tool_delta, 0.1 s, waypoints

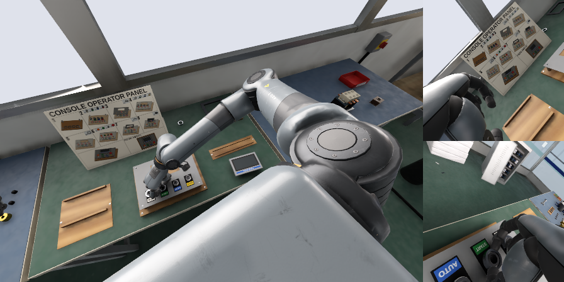R -209 658 187, 0 100 -1, -68 -1 -74, 11, tips 15 27 108, 26 66 109, 6 44 66, -13 40 58. L -530 424 29, 0 100 0, 14 0 -99, 19, tips 18 -21 108, 26 -70 109, 6 -44 75, -13 -40 67. Base. Head -33 57. Camera 715, 0 84 54, 100 0 0

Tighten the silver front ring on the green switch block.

R502499500499499567489t503511496i499487494m500501497r500501499 L500499500500500500501t501500500i500500501m500500500r500500500 B500500500 E500500
